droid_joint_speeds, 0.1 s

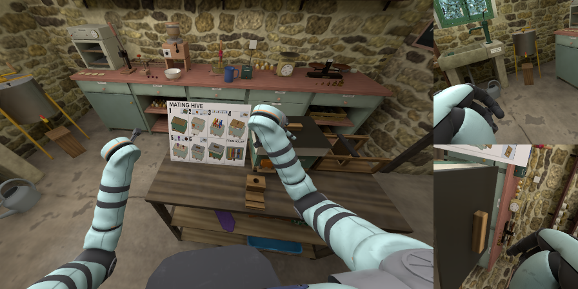R joints 35 18 -14 114 23 -149 42, 469 -323 1225, -8 -82 -56, 99 -12 3, 59, tips 13 -11 103, 13 85 105, 5 36 62. L joints 21 12 -6 116 18 -126 133, 497 301 1135, 57 -5 -82, -19 -98 -7, 23, tips 14 -14 91, 14 -64 91, 5 -36 62. Torso joints 431. Base. Head -6 45. Camera 75 -9 1567, 70 -8 -71, -11 -99 0

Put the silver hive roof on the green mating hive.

done
